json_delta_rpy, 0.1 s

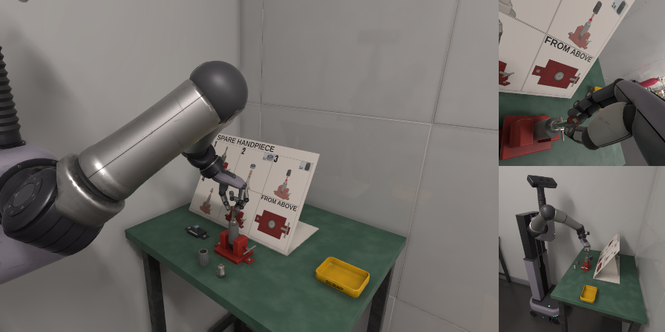R 480 -108 147, 0 0 -100, 73 -69 0, 8, tips 12 27 104, 20 47 106, 5 48 105, -8 34 51. Camera -43 -605 509, 72 61 -32, 65 -76 1

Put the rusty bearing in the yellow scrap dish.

{"arm": {"position": {"x": 3.7, "y": -9.2, "z": 7.0}, "rotation": {"roll": 0.3, "pitch": -1.6, "yaw": -4.2}, "grip": 0.00, "ring": {"ring_x": 0.0, "ring_y": 1.0, "ring_z": -0.6}}}
